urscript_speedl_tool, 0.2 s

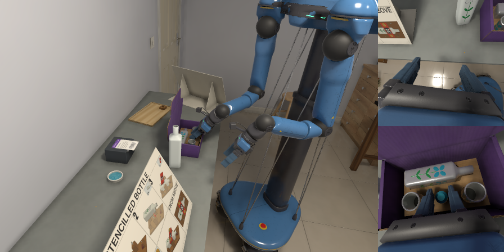R 59 717 1112, -64 76 11, 17 1 98, 35. L 193 632 807, -59 81 -1, 25 20 95, 94. Base. Camera 773, 3 51 86, 100 -5 0

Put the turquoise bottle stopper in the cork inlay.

speedl(in_tool([0.000, -0.001, 0.003, 0.00, 0.00, 0.00]), a=5) # right
rq_move(145) # right
speedl(in_tool([0.000, 0.000, 0.000, 0.00, 0.00, 0.00]), a=5) # left
rq_move(0) # left
set_base([0.000, 0.000, 0.00])
